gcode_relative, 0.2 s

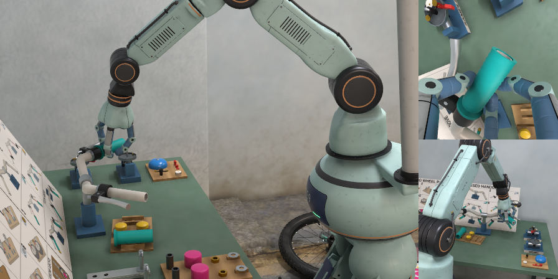R 589 -164 147, 19 -22 -96, -63 72 -29, 26, tips 0 -27 146, 13 13 143, -12 13 143. Base. Camera 575 1472 733, -14 -93 -33, -99 16 -1

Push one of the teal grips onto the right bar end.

G91 G1 X6.3 Y6.1 Z0.0 A0.0 B0.0 C0.0 S5.4
M100 (thumb) 0.0 5.3 -4.1
M100 (index) -3.8 -2.2 -3.2
M100 (middle) 3.9 -2.3 -3.2
